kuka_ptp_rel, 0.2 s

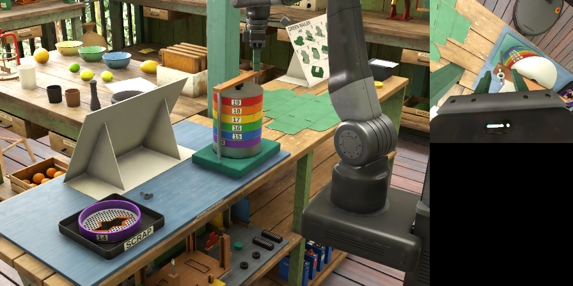R joints 20 27 74 0 79 -51, 504 -236 312, 0 0 -100, -51 86 0, 46. Torso joints 528. Camera -261 1218 796, 49 -77 -42, -84 -54 0

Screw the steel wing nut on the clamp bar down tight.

PTP_REL {A1 0.02, A2 0.16, A3 -0.25, A4 0.00, A5 0.09, A6 -0.03}
